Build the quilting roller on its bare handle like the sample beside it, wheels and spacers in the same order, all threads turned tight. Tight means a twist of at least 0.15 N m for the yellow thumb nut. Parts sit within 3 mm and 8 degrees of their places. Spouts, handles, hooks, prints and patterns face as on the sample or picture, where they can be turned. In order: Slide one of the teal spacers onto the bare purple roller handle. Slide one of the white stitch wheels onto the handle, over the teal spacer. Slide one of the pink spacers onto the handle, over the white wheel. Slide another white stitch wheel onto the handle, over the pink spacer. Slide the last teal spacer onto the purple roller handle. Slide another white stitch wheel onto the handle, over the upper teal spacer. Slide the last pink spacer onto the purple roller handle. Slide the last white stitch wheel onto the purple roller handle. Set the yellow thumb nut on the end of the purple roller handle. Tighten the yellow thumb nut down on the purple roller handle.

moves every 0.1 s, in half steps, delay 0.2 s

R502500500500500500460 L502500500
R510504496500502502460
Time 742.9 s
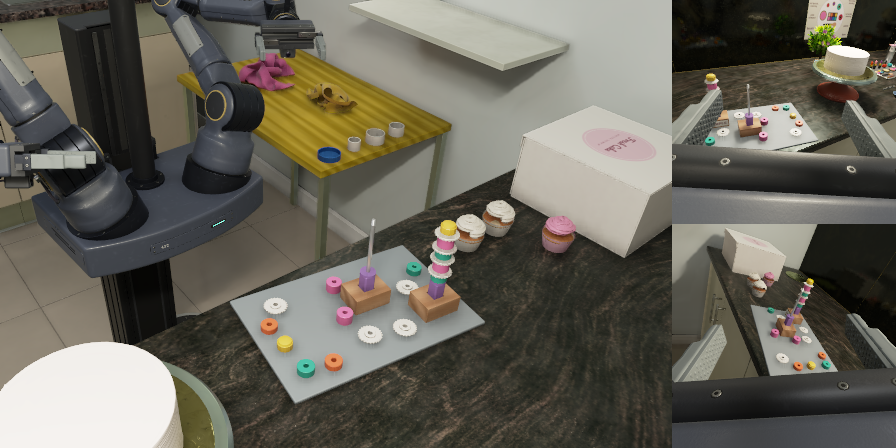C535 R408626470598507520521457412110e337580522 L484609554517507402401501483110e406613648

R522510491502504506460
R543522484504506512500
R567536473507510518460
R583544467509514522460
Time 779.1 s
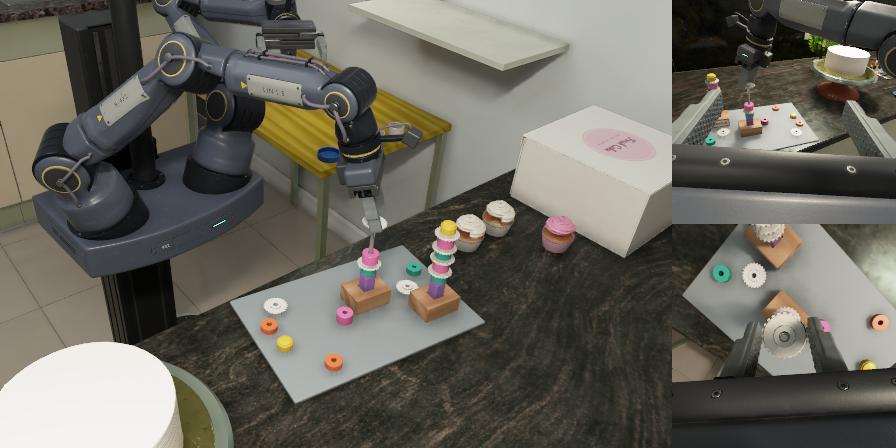C535 R526651470528596495481500402042e441600511 L484609554517507402401501483110e406613648

hold
R498498498500500498500
hold
hold
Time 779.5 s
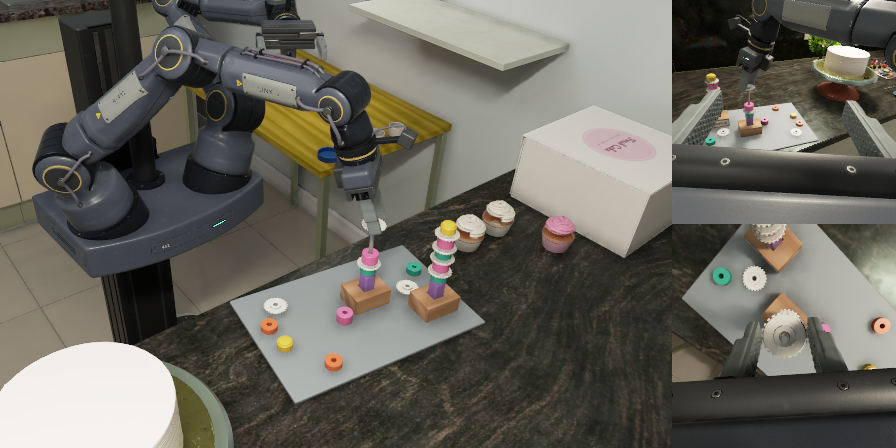C535 R526652470532595494481500402042e439598513 L484609554517507402401501483110e406613648

R496524500498500494500
R496550500498500488500
R496556502
R496552500
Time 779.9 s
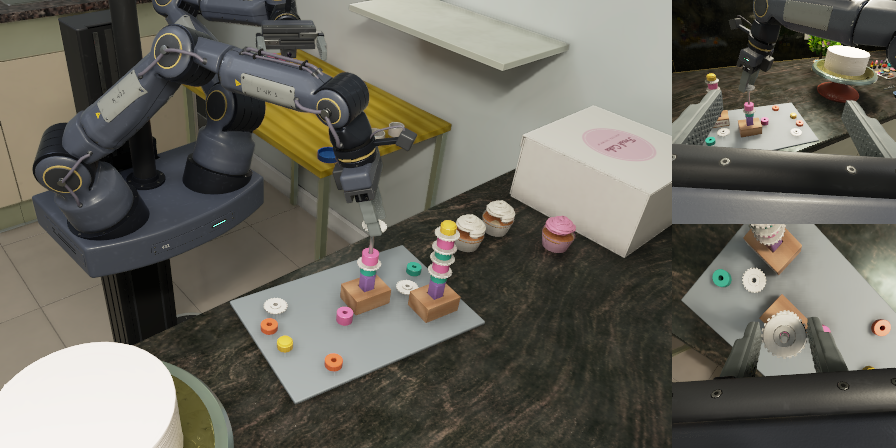C535 R526654470534594493481500402042e438597514 L484609554517507402401501483110e406613648

R498538498
R498518498
R498504500
hold
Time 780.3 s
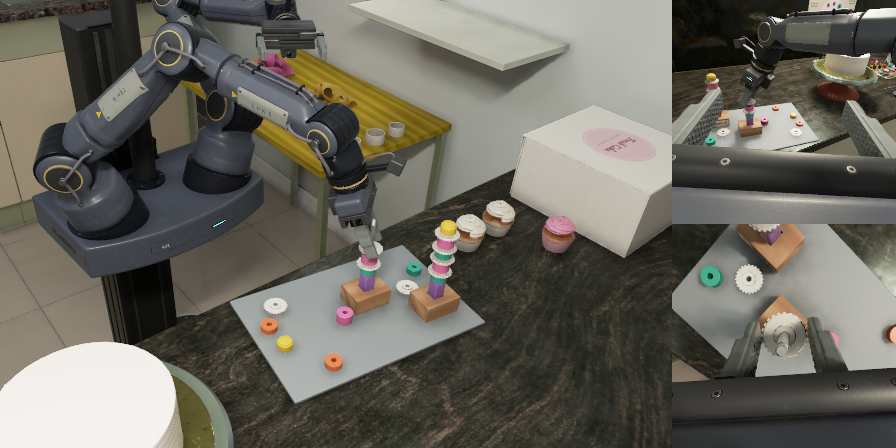C535 R525665470537593493481500402042e439597516 L484609554517507402401501483110e406613648

R496500500
hold
R498500500500500500513
hold
hold
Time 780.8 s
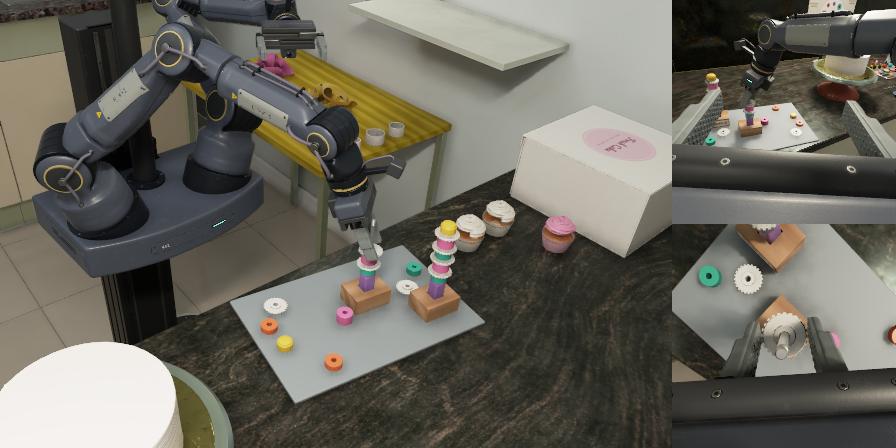C535 R525666470537592493481500402042e439597516 L484609554517507402401501483110e406613648

hold
hold
hold
R498496498
R508488498500496498500
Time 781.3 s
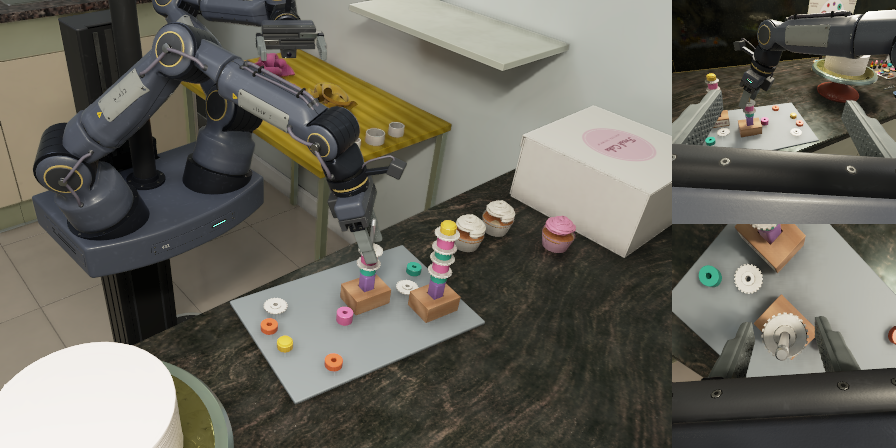C535 R526666470537593493481500402055e439597516 L484609554517507402401501483110e406613648

R522478497500492498500
R538472505500490498500
R551472516500488498500
R553486532500486498500
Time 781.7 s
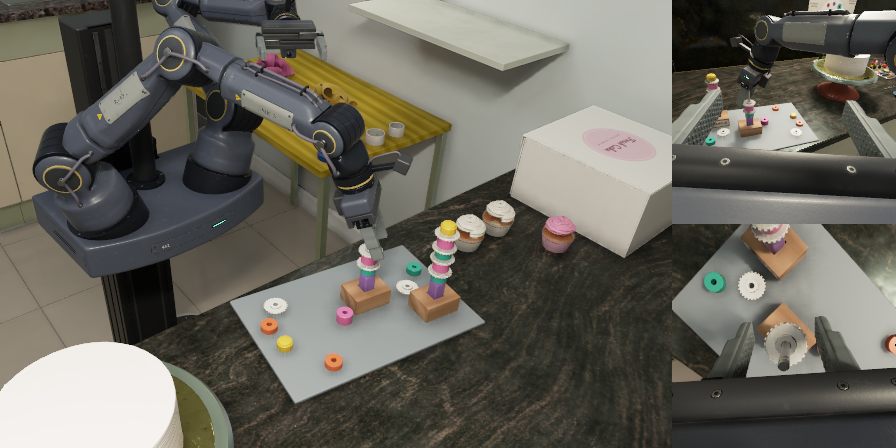C535 R529663470538592494485500401055e440598514 L484609554517507402401501483110e406613648

R552504548500486498500
R548528562500484496500
R545548568500480496500
R536568565500476496500
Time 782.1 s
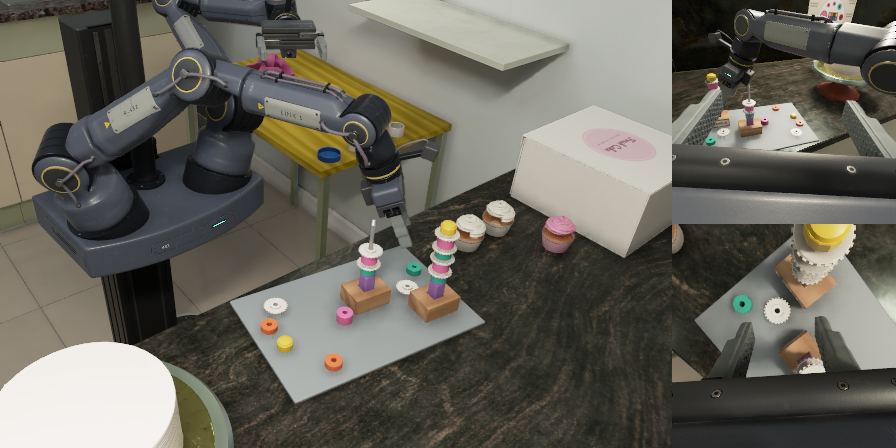C535 R541662478539592498495500400055e446606512 L484609554517507402401501483110e406613648

R528582555502476496500
R517580537502480496500
R509572522500484496500
R502552512500488498500
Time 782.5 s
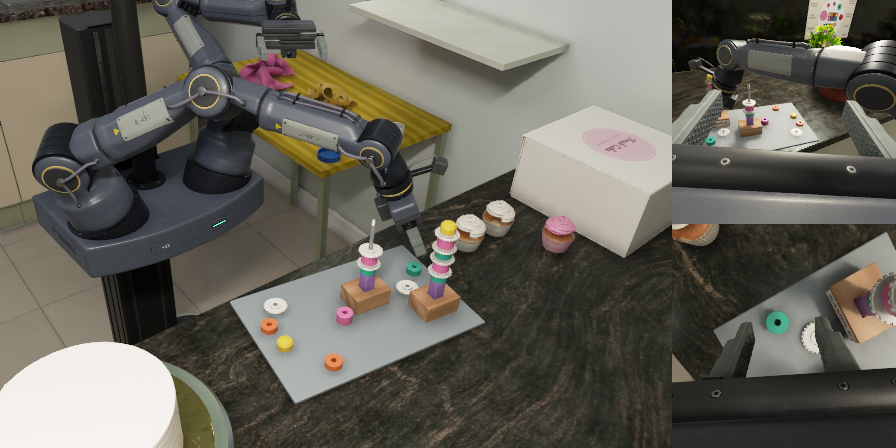C535 R549678492541591506513500401055e451614514 L484609554517507402401501483110e406613648

R500532504500492498500
R498514500
hold
hold
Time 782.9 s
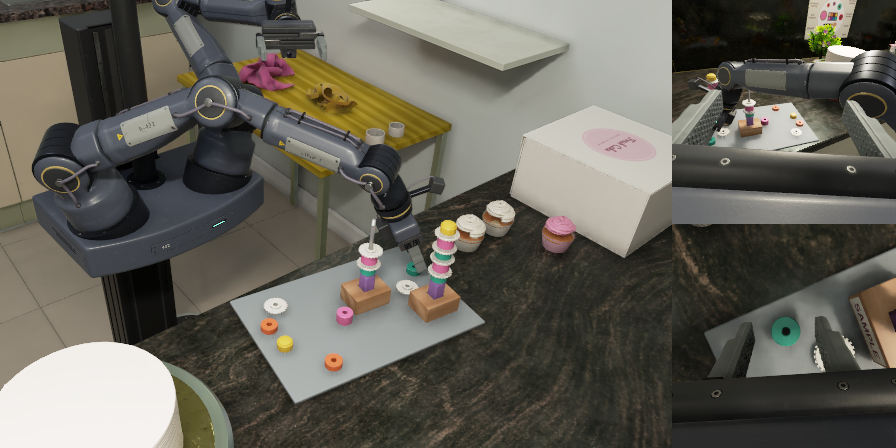C535 R550688494542590509520500402055e453618514 L484609554517507402401501483110e406613648

hold
R498498500500500500486
R498502498
R498508498
R498510500
R498510500
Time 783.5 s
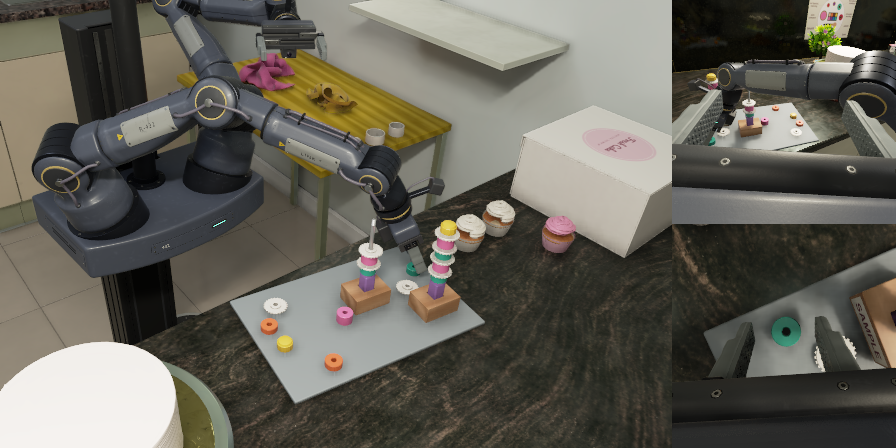C535 R550689494542590509520500402055e453619514 L484609554517507402401501483110e406613648

R498510500
R498510500
R498510500
R498510500
